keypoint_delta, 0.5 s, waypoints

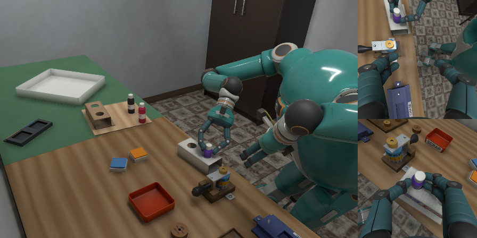R 129 559 767, -33 65 -68, -94 -20 26, 21, tips 0 -19 146, 12 20 147, -12 19 147. L 249 470 630, -6 82 57, 88 -23 42, 78, tips 0 48 145, 12 -47 147, -12 -47 147. Base. Camera 630, 2 51 86, 100 -5 0

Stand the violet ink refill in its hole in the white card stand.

R502499503487497503515503495t500507498i500494498m500494498 L500500500496501498504499502t500500500i500500500m500500500 B500500500
